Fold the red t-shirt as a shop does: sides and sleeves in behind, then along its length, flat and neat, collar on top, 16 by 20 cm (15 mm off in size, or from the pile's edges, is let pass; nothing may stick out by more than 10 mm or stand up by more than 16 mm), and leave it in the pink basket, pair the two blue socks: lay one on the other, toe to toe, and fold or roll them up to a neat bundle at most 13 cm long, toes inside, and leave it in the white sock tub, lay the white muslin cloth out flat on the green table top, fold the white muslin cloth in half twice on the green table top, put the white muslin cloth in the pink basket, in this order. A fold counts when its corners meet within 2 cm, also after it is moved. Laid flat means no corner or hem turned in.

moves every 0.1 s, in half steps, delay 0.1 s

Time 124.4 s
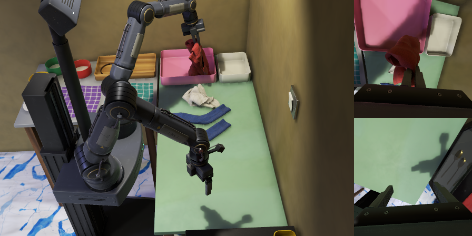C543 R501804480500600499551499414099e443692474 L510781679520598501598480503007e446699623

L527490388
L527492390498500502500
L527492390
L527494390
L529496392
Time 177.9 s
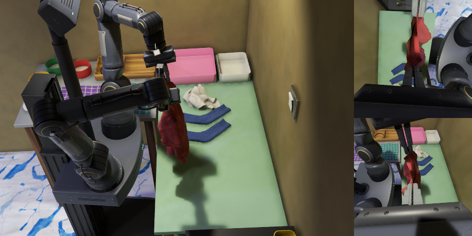C543 R475728514507574567600491499002e395688455 L475730544518597484402517496004e416688613

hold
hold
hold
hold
R481508488498500500500 L481508488
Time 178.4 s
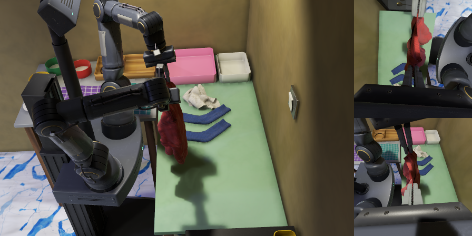C543 R475728514507574567600491499002e395688455 L475730544518597484402517496004e416688613

R464518475496500500500 L464518475
R449530462494500500500 L449530462500500500500
R447540458492500501500 L447540458
R457550458492500501500 L457552460
R475556466492500501500 L475556468498500502500
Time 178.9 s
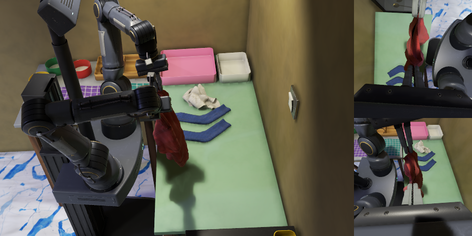C543 R466735506508577564600491499002e383689458 L465737536518597484402517496004e417688613

R502566478490500501500 L500564478
R527570490490500501500 L523568490500502504500
R546572498490500501500 L542570499502502504500
R556570503490500501500 L554570504502500504500
R562566507492500499500 L558564507
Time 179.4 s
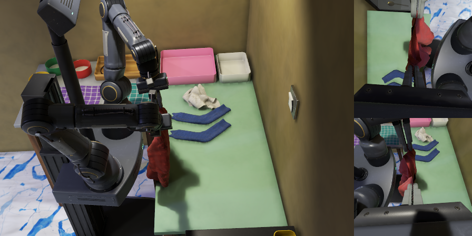C543 R470753502506582557600492500002e393688456 L469754532515598484401515496004e427687610

R561560509494500500500 L559558509502500502500e557508493
R563554509494500500500 L561552511e561510493
R569552510 L565552511
R567550510496502500500 L565550511500500502500
R567554510494502500500 L565554511
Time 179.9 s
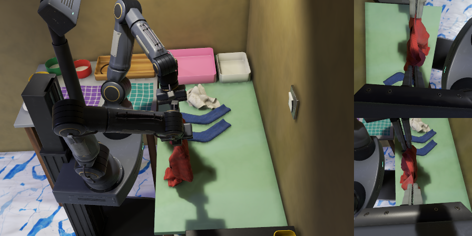C543 R488768504506584553600493500002e417689453 L485769534513598485401513496004e442690608

R565554509494500500500 L563554511502502502500
R565556509494500500500 L563556511
R563556509 L561556509
R563558509496500498500 L561558509500500500500
R561560509496500498500 L559558511
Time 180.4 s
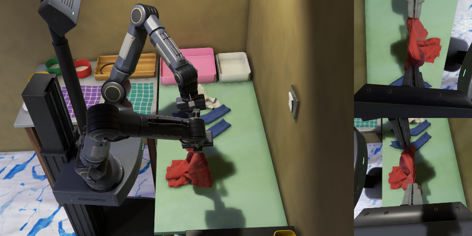C543 R505783507505587550600494500002e439695454 L502784536511598485401511497004e458697605

R559558509496500500500 L559558511502500500500
R561560509496500500500 L559560511
R561558509496500500500 L559558509
R561558509496500500500 L557558511500500502500
R561558509496500500500 L559558511
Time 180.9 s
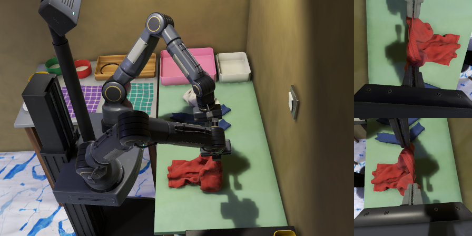C543 R521799509505588547600494501002e458707458 L518800539510599486401510497004e472706602

R561558511496500500500 L559556511
R561560509494502500500 L561558511502500500500
R561558509494502500500 L559558511
R561558509494500500500 L559556511502500500500
R563558511 L561556511502500500500
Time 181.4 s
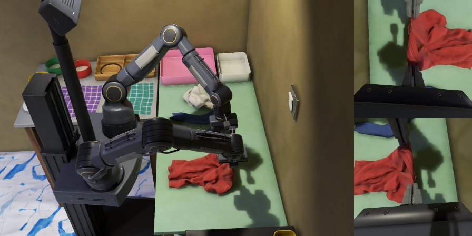C543 R538814511505590543600495500002e473722465 L534815542508599487400508497004e484719599

R563558509494500498500 L561556511502500502500
R561558509494500500500 L557558511
R561556509492500499500 L557556511502500500500
R557554509492500499500 L555552509502500500500
R553548508494502500500 L550546506502500502500
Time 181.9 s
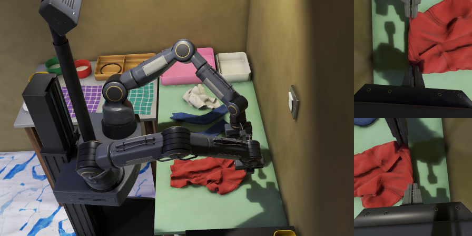C543 R555830514504593538600495501002e485742475 L550830544507599489400506497004e494736594

R544540506496502500500 L540538505
R532528503496500500500 L530528504502500500500
R516514501 L514514503
R504504500498500498500
hold
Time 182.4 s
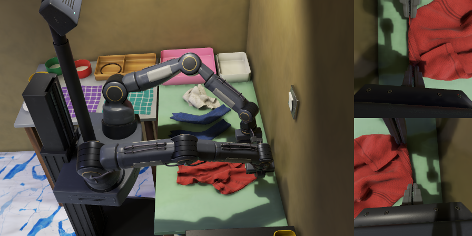C543 R563838515504594535600496501002e488756481 L558838545505599490400505497004e497744591

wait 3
R496498500500500500510 L498498500
R496498498500500500506
R498496498500500500509
hold
R498498500
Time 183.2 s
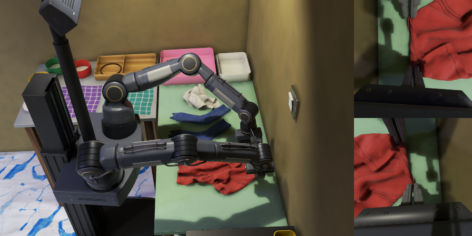C543 R564837515504594534600495501012e488755481 L558838545505599490400505497004e497744591

hold
R498498498500500500505
hold
hold
hold
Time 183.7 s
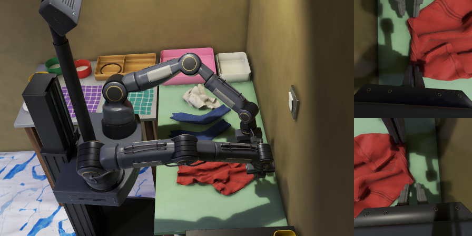C543 R564838515504594534600495501016e488756481 L558838545505599490400505497004e497744591

R499486492498506502504
R497476482498514504510
R494468477495522508500
R488468475493528509504
R480468476491534511500
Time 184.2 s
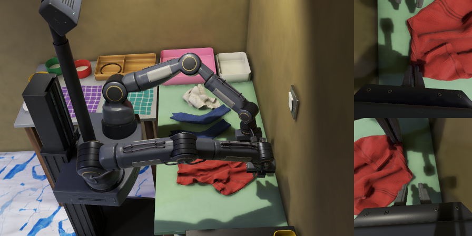C543 R563832511504595531599500487030e487750480 L558838545505599490400505497004e497744591

R470470475493536511505
R462476477493538511500
R456478476493538511505
R454484478493538511500
R456488478493536511500
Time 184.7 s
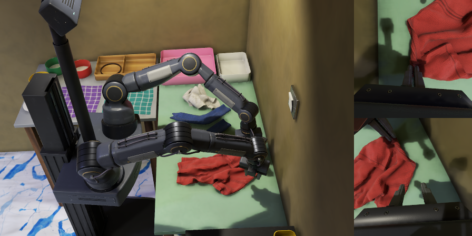C543 R554826505504597523589508455040e482734478 L558838545505599490400505497004e497744591

R457496480493536509500
R457500484491538507500
R457504490492538505500
R456506494492538505504
R456508496492536505500
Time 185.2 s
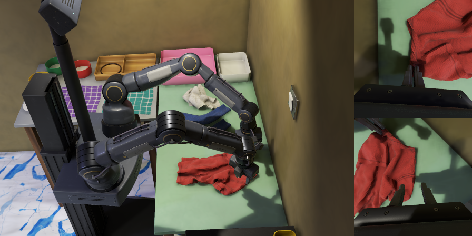C543 R543827501504599515568509427040e477724480 L558838545505599490400505497004e497744591

R460510499492532503500
R466512499494526503500
R474510500496520504500
hold
R494500500
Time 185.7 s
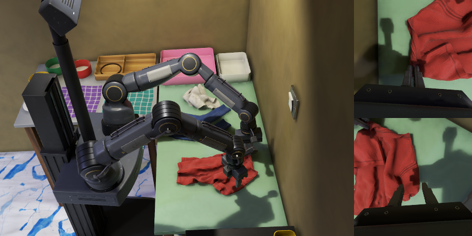C543 R536830501504599509551506414044e475720485 L558838545505599490400505497004e497744591

hold
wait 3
R498514500
R500528498e513522509
R500538498
R500536498
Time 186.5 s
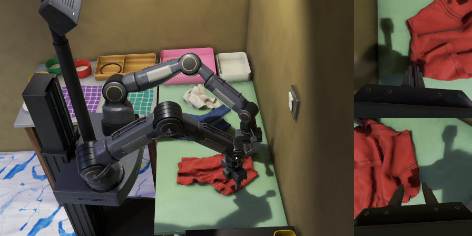C543 R537835501503599509551506414044e477723486 L558838545505599490400505497004e497745591

R500536498
R500534498
R500520498
hold
hold
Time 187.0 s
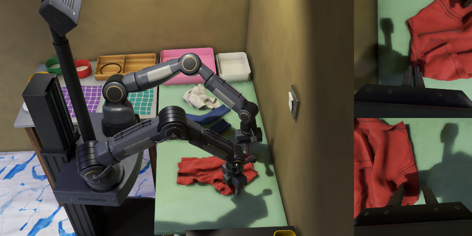C543 R537841500503599509551506414044e479728486 L558838545505599490400505497004e497744591

hold
R498500500
R498502500
R498504500
R498504500
R498504502
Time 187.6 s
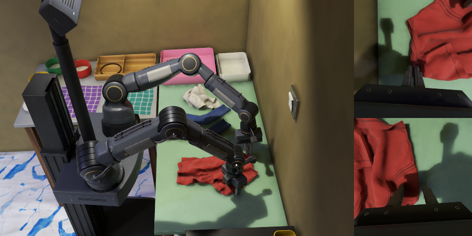C543 R537842500503599509551506414044e480728486 L558838545505599490400505497004e497744591

R498504502
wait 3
R498500500500500500496
R498502502
R496504504500500500492
hold
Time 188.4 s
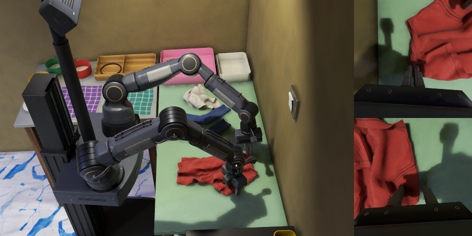C543 R537843501503600509551506414044e480729486 L558838545506599490400505497004e497744591

R496502506500500500488
R493502507
R493502507502500500494
R493502507
R496502506500500500496
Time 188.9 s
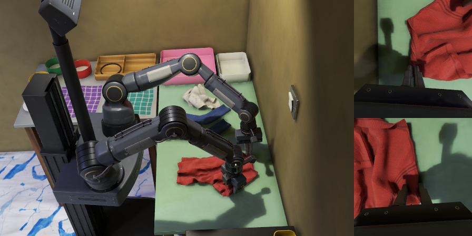C543 R536843502504600509551506414027e480728487 L558838545505599490400505497004e497745591

R493502507500500500500
R496502506500500500497
R496504504
R496504502500500500495
R494502503
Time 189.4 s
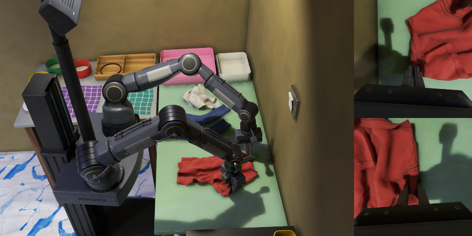C543 R536843503504600509551506414015e480728488 L558838545506599490400505497004e497745591

R494504503500500500497
hold
R494502503500500500497
hold
R496504504500500500497
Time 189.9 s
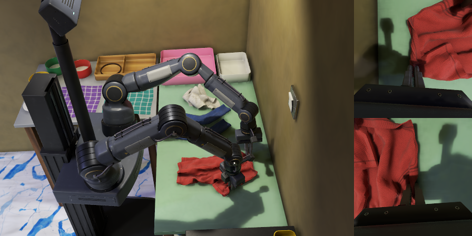C543 R535843504504599509551506414007e479728488 L558838545505599490400505497004e497745591

R494504503
R494504503
R494502503
hold
R496504502500500500490
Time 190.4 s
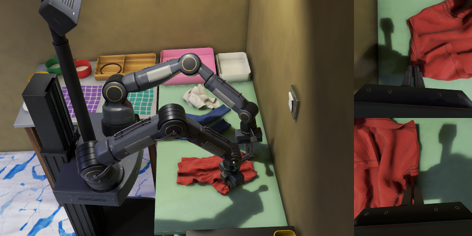C543 R535843505504599509551506414004e479727489 L558838545505599490400505497004e497745591

hold
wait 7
R498490500
R496482500
R496470498
R498464496
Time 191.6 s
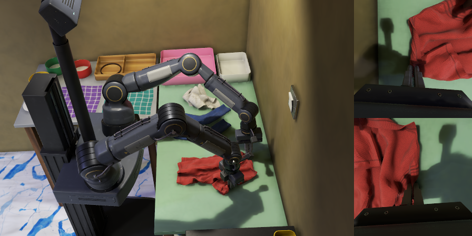C543 R534841505504599509551506414003e478725488 L558838545505599490400505497004e497745591

R501466492500496500500
R503474488502490500500
R506480478504484500500
R512484471504478498500
R517486461504474498500
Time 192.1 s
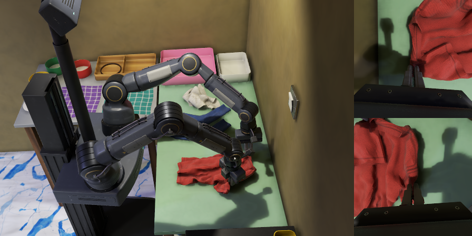C543 R535834501503599511558508419003e477723483 L558838545505599490400505497004e497744591

R520488455504472498500
R520490451506474498500
R520494455506474498500
R517496459504472498500
R515498467504472496500
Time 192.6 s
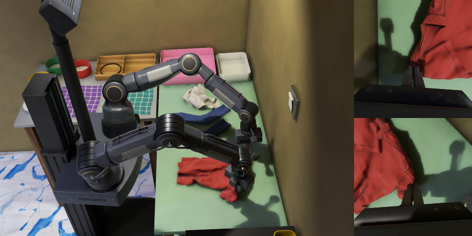C543 R541832490501599516576510435003e478727472 L558838545505599490400505497004e497744591

R514498473505472492500
R514500475503470490500
R514502479503470488500
R516504481503470488500
R515506483503472490500
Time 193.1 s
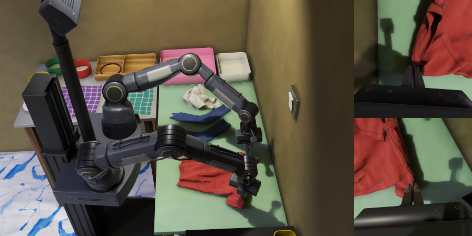C543 R545832484503598521590506458003e479731465 L558838545505599489400505497004e497744591

R513506487503476490500
R509506489503480492500
R507504493500484494500
R502502494
R500500496498498498500
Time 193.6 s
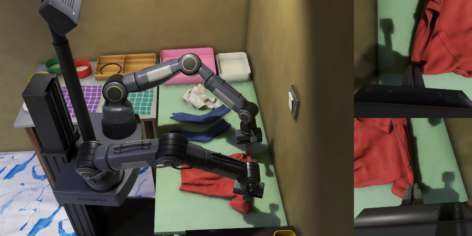C543 R548834482505597524597501476003e479734461 L558838545505599489400505497004e497744591

hold
R496498498500500500500
hold
hold
hold
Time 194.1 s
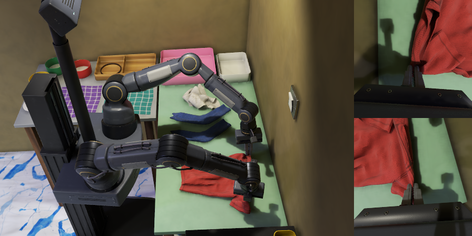C543 R549834482506597524597500476003e479734461 L558838545505599489400505497004e497745591

R498500498
R498504502 L500500506
R498510506 L500502506
R497512508 L499504508
R497512508 L499504508
R498508504
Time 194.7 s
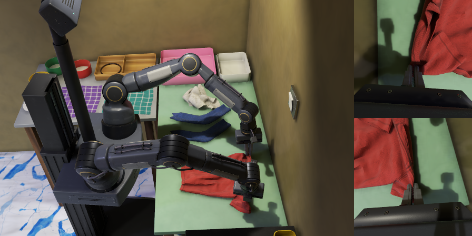C543 R549837484506597524597500476003e480736462 L558839545505599489400505497004e497745591

hold
L498500504
hold
L498500504502500500510
L500498502502500500505
L502498502500500500509
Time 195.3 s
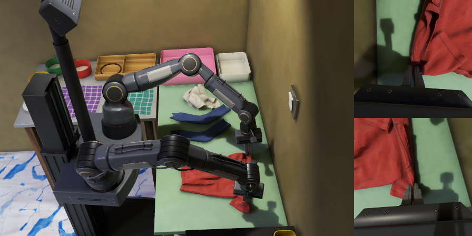C543 R549837484506597524597500476003e480736462 L558839545505599490400505497004e497745591

hold
L500498502500500500507
L500498498
hold
L500498498
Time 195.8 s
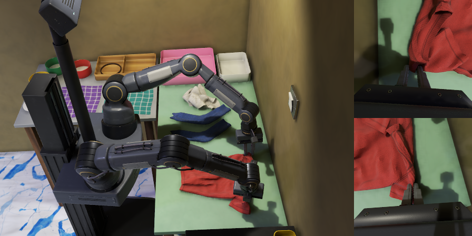C543 R549837483506597524597500476003e480736462 L559839546505599490400505497020e497746591

hold
hold
hold
L498496502500500498503
L500478502500496498500
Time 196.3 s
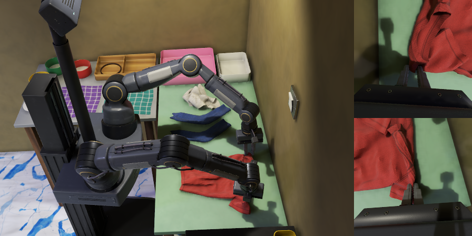C543 R549837484506597524597500476003e480736462 L559839546505599490400505497020e497746591

L502456504500492498508
L504442504500488498500
L502440504500482498510
L500458502500474498500
L498476500498466500500
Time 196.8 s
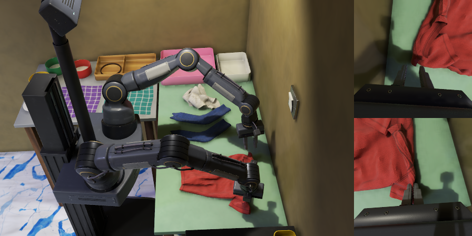C543 R548837484506597524597500476003e480736462 L560827546509599491402507483030e494737591

L494486498498462502500
L492488495498462502500
L491490493498462502500
L491490491496462502504
L491490491496462502500
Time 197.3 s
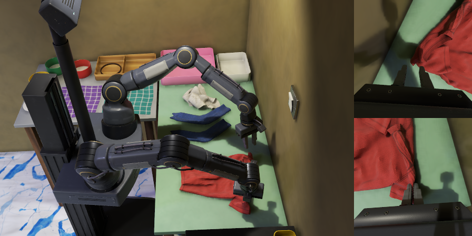C543 R549837484506597524597500476003e480736462 L559824545510599492413505451030e493733589

L489492491498462502505
L489494489498462504500
L489494489498462504500
L489494491498462502500
L487494489498462502503
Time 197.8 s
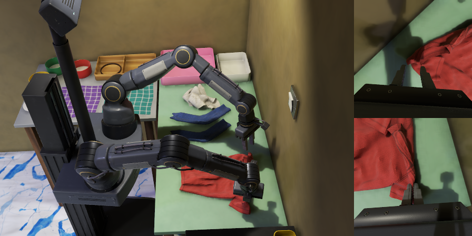C543 R549837484506597524597500476003e480736462 L557823542510599493434502425035e491729585

L487496489496460502500
L487496489496462502500
L487498491498462502500e499496490
L489498491498462502500
L491498491498462502500
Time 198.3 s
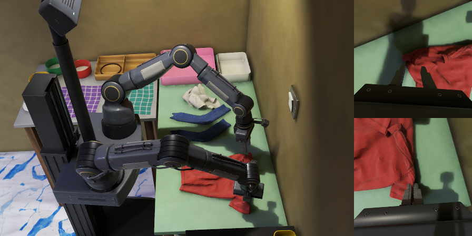C543 R549837484506597524597500476003e480736462 L554822540511599494464499407038e490727582

L491498491496462502503
L489500491496462502500
L489500491498462502500
L491500493498462500500
L491500491498462500500
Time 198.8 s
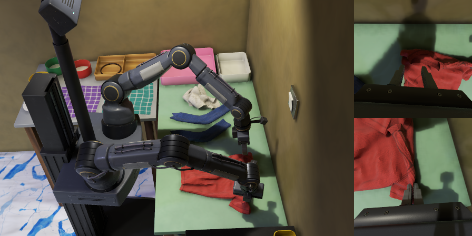C543 R549837484506597524597500476003e480736462 L552823537512599496497496400041e489724578

L489502493496460502500
L489502491496462502500
L489502493498462502500
L491502491498462502500
L489504491496462502500
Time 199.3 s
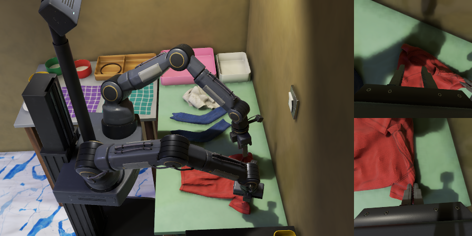C543 R549837484506597524597500476003e480736462 L549824535511599497533493406041e487723573

L491504493496464500500
L489504491498462502500
L491504493498462502500
L491506491498464502500
L491506493498468502500
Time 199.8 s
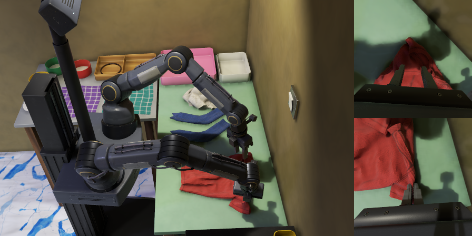C543 R549837483506597524597500476003e480736462 L547825533511599498562492422041e486722568

L491504493498474500500
L492502497498480500500
hold
L498500500
L500500500500500500500
